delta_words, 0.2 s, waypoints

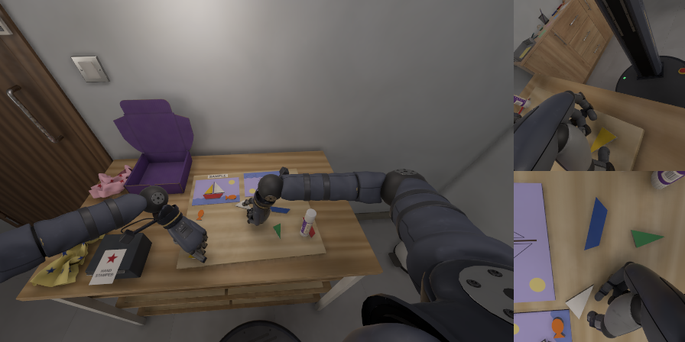R -34 590 399, -67 58 46, 48 82 -32, 8, tips 15 30 125, 15 63 125, 7 44 73, -10 41 65, -21 40 59. L -199 608 237, 0 100 0, -84 0 54, 27, tips 16 -18 107, 17 -76 108, 6 -43 74, -10 -40 66, -21 -39 59. Base. Camera 633, 0 71 71, 100 0 0

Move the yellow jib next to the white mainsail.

R right 10 up 8 near 7 open 1t500500500i500500500m500500501r500500500l500499501 L right 0 close 1t500500500i500499500m500500500r500500500l500500500 B500500500
